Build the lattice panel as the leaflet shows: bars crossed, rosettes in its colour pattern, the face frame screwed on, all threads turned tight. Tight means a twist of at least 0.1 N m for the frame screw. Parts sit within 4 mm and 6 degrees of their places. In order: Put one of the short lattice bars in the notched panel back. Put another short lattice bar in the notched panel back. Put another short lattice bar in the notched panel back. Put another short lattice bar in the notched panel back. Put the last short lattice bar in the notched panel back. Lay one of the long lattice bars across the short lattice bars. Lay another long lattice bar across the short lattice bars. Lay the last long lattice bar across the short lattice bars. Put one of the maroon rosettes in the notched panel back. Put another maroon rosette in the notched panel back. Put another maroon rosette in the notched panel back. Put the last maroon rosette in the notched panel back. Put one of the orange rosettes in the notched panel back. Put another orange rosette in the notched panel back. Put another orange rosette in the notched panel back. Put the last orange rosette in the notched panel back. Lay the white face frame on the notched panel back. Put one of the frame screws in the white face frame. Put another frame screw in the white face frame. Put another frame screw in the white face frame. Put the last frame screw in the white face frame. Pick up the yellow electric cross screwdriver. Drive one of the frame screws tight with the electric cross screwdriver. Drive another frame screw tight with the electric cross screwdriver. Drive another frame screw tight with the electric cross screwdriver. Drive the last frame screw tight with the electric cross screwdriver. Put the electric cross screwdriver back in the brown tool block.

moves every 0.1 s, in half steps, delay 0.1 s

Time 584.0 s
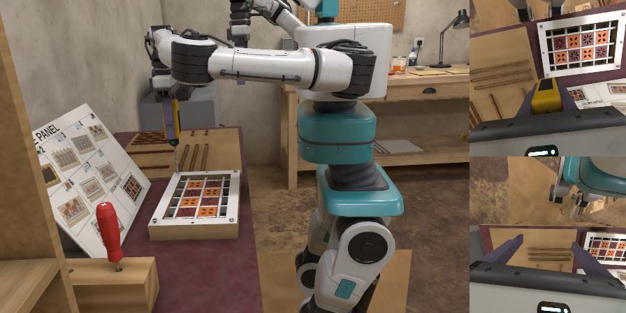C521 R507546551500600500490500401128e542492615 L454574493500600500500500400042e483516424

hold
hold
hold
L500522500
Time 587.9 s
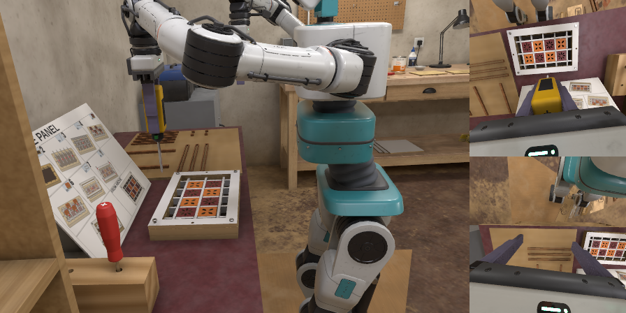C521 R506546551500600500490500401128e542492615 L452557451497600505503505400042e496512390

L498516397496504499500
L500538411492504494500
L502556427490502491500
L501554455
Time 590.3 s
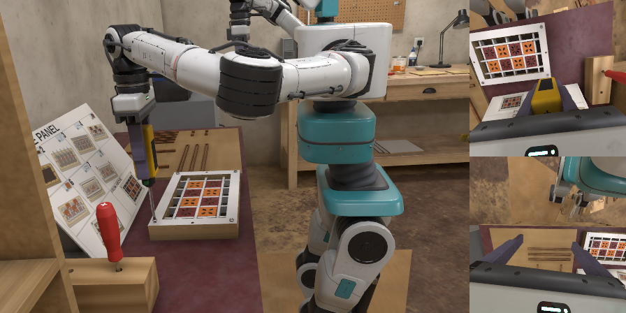C521 R507546551500600500490500401128e542492615 L452573423500600500500500400042e507521375

L497520499
hold
hold
L500520500
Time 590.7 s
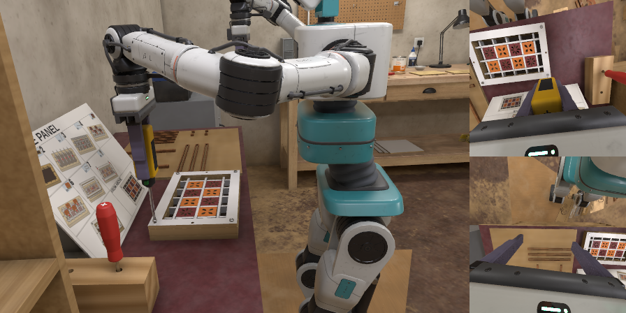C521 R507546551500600500490500401128e542492615 L452573423500600500500500400042e507521375

hold
L499522498
hold
hold
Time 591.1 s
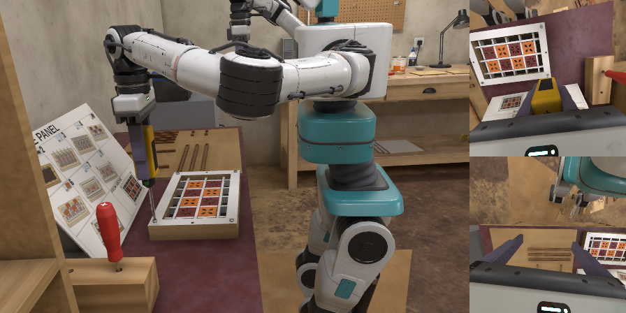C521 R507546551500600500490500401128e542492615 L452574423500600500500500400042e507521375

hold
hold
L498520501
L498522501
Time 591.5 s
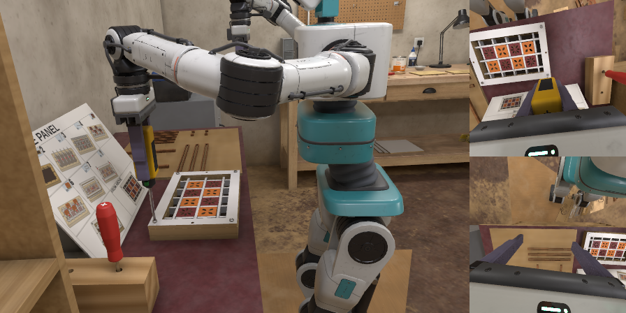C521 R507546551500600500490500401128e542492615 L452574423500600500500500400042e507521375

hold
hold
hold
hold
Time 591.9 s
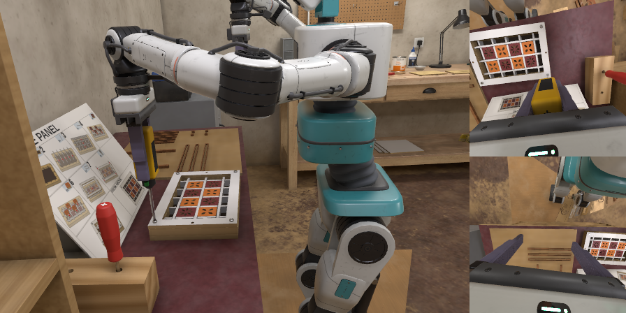C521 R507546551500600500490500401128e542492615 L452574423500600500500500400042e507521375

L499520498
L499522498
hold
hold
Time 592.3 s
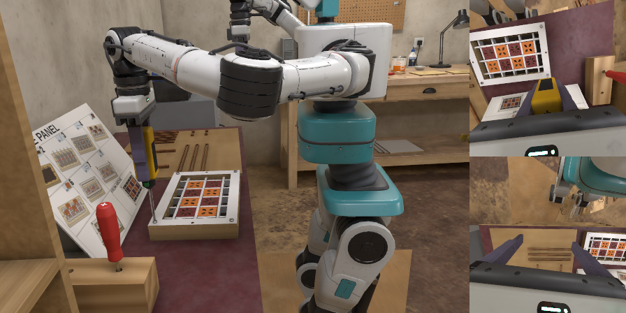C521 R507546551500600500490500401128e542492615 L452574423500600500500500400042e507522375

hold
hold
hold
L500522500
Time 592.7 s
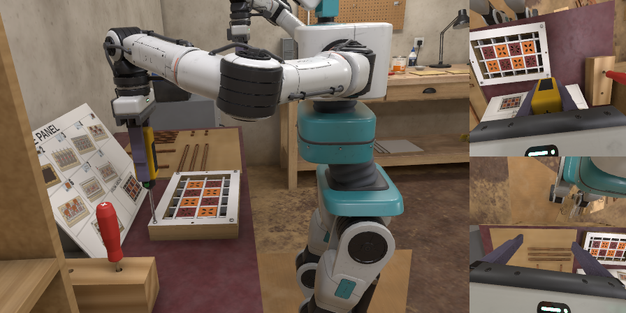C521 R507546551500600500490500401128e542492615 L452575423500600500501500400042e507522375

hold
L498522501500504500500
hold
hold
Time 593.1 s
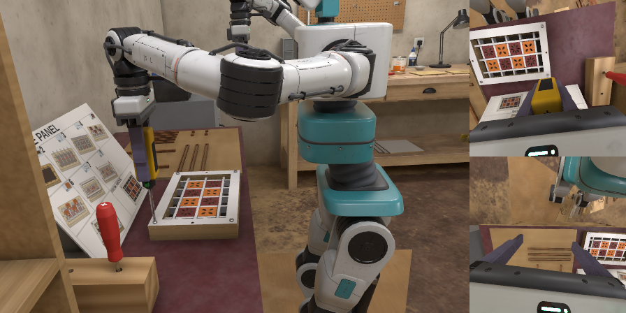C521 R507546551500600500490500401128e542492615 L452575423500600500502500400042e507522375

hold
hold
L499510498500502500500
L499502498500498500500
L499498498500494500500
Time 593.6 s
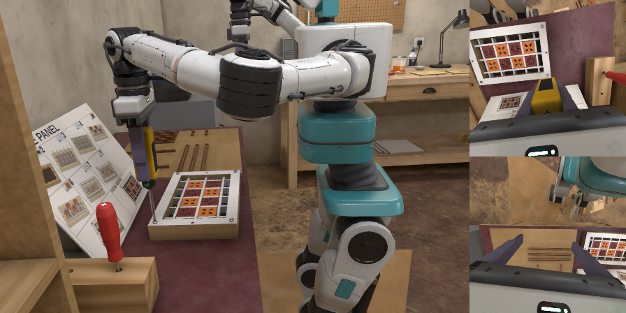C521 R507546551500600500490500401128e542492615 L452575423500600500502500400042e507522375

L500496500501492502500
L500492500501492502500
L497488499500492500500
L495484493
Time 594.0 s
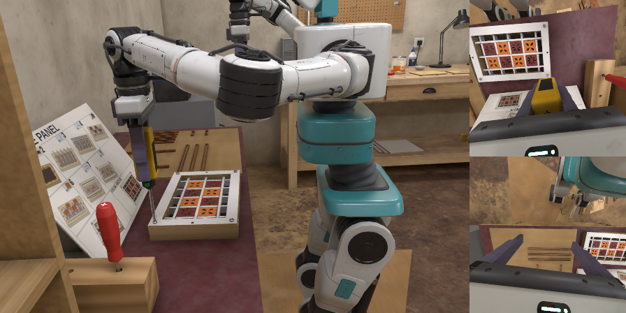C521 R506546551500600500490500401128e542492615 L452574423500600500508500400042e507521375

L494482489
L497486491
hold
hold
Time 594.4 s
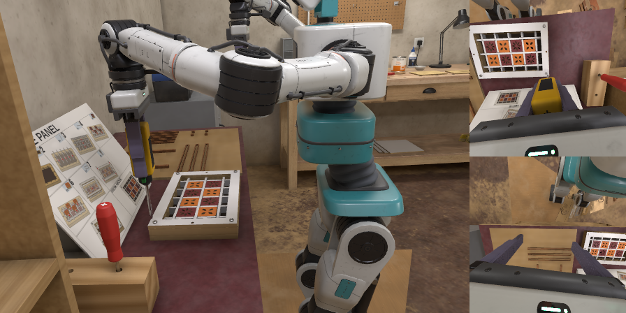C521 R506546551500600500490500401128e542492615 L451571421501600500509500400042e508521375

hold
L495488491
L488478479501500502500
L476464456503502508500
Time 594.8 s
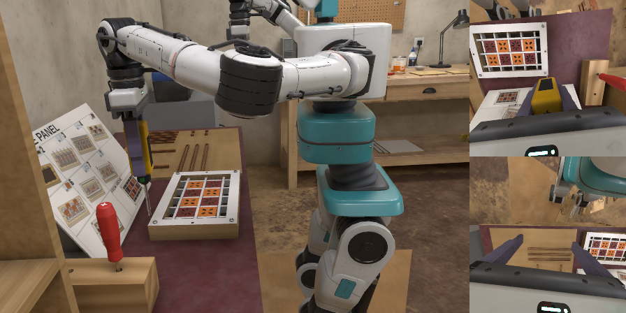C521 R506546551500600500490500401128e542492615 L450570420500600500509500400042e508520375

L466456434505504513500
L459454421507504519500
L454456417505504520500
L454458412498504513500
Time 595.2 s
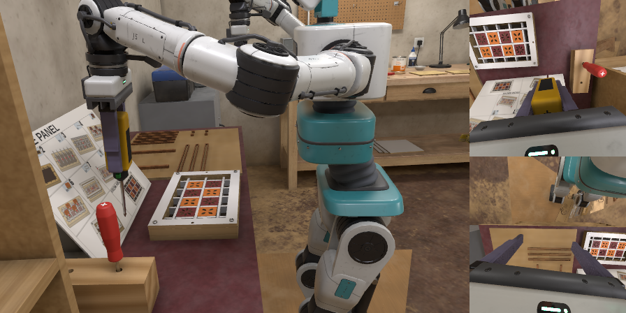C521 R506546550500600500490500401128e542492615 L442560403488599505506506400042e513519370

L454464412494506506500e498480505
L456478412492506496500
L458492411491504486500
L463518420493504481500
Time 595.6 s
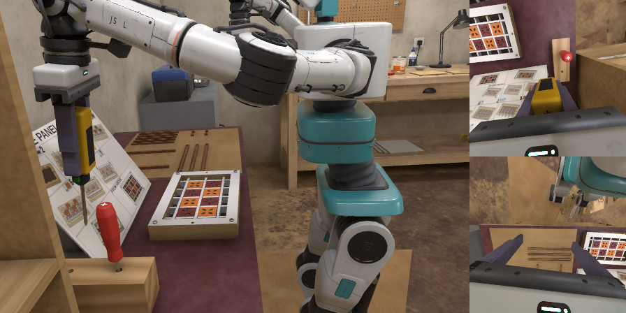C521 R506546551500600500490500401128e542491615 L434555386489599503502503400042e511516372

L468538433494504483500
L480544456496502489500
L491536480
L498520494
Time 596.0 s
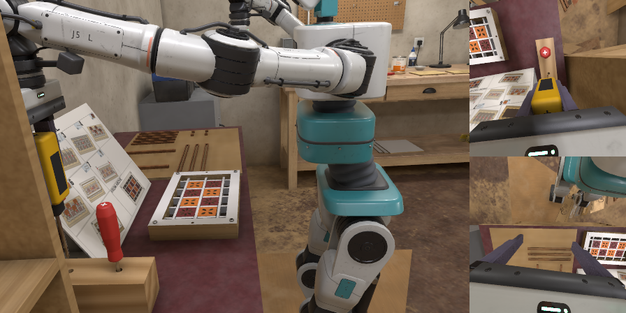C521 R506546551500600500490500401128e542492615 L428562373500600501500501400042e500514383

hold
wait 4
L501496502
hold
hold
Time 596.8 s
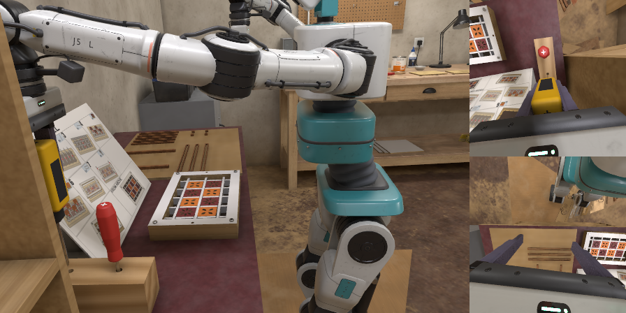C521 R506546551500600500490500401128e542492615 L428564373500600500500500400042e500515383

hold
L502504499
L504510499
L504514499
L502516499
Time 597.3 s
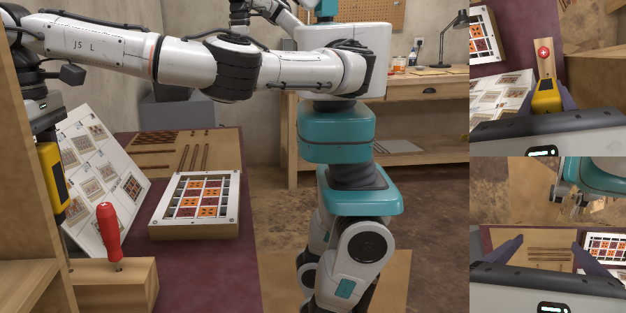C521 R506546550500600500490500401128e542492615 L428566373500600500500500400042e501516382

L500520500
L501526502
L501542502
L500556500
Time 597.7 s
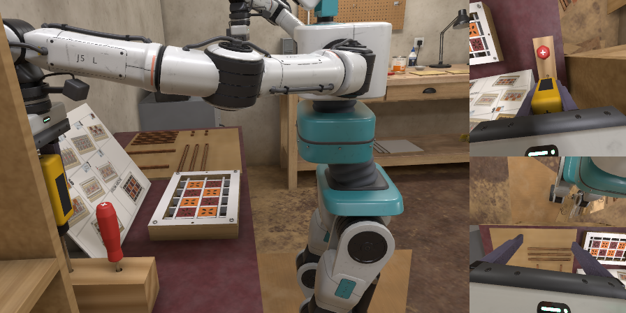C521 R506546551500600500490500401128e542492615 L428571373500600500500500400042e502519381

L502556499
L502544499
L500522500
hold
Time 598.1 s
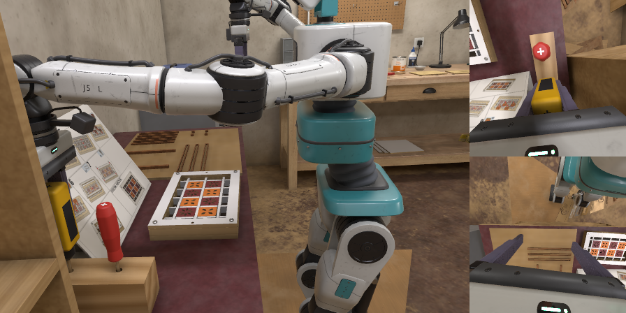C521 R506546550500600500490500401128e542492615 L429583373500600500500500400042e503524379

hold
L501498502500500500520
hold
hold
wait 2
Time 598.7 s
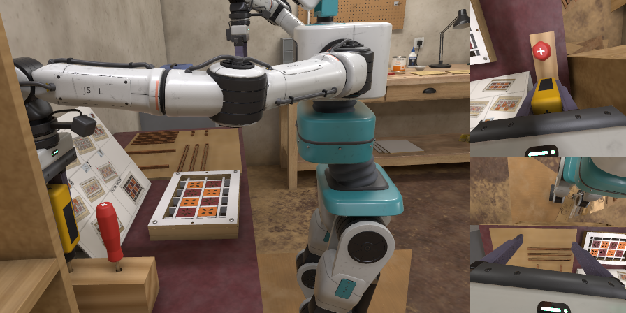C521 R506546551500600500490500401128e542492615 L428583373500600500500500400042e503524379

hold
L499498498
L499482498e497484503
L500460500
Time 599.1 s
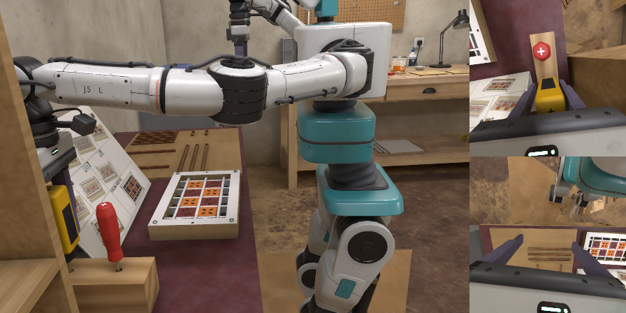C521 R506546551500600500490500401128e542492615 L428582373500600500500500400062e503524379

L501430502
L501408502
L500396500
L505400502
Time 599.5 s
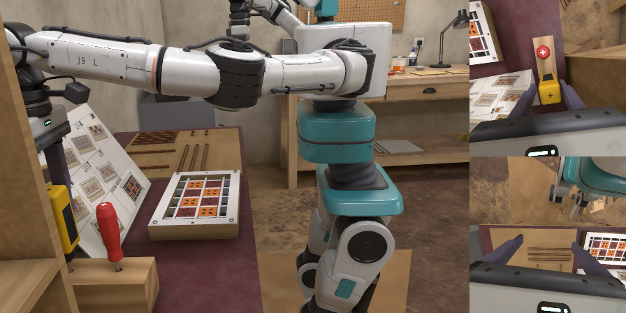C521 R506546551500600500490500401128e542491615 L428568373500600500500500400062e501517381

L526430520
L549462538
L556482538e544504451
L545492533
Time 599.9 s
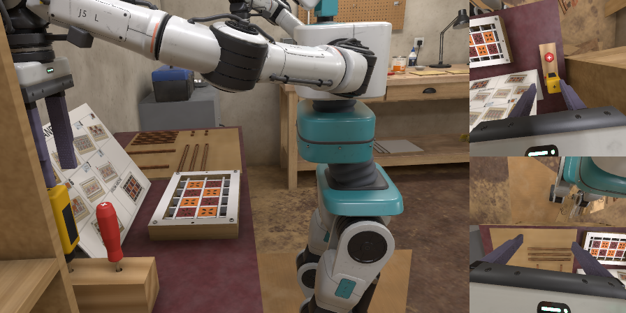C521 R506546551500600500490500401128e542491615 L434553377500600500500500400062e504512379

L530498524
hold
L503502503
hold
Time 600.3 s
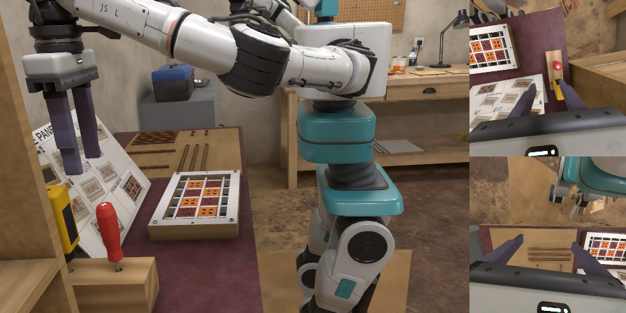C521 R506546551500600500490500401128e542492615 L440551382500600500500500400062e509513374

hold
hold
hold
hold
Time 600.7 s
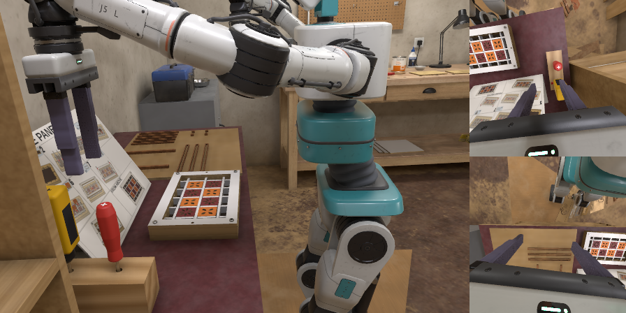C521 R506546551500600500490500401128e542492615 L440551382500600500500500400062e509513374

hold
hold
hold
hold
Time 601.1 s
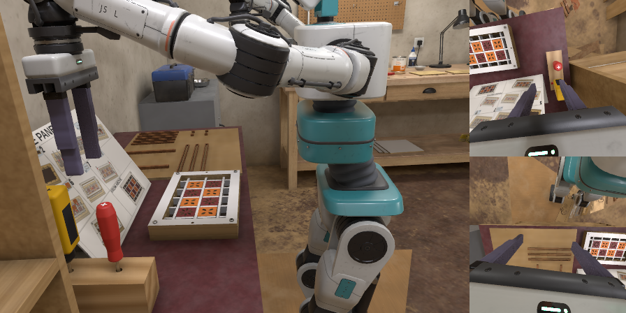C521 R506546551500600500490500401128e542492615 L440551382500600500500500400062e509513374

done
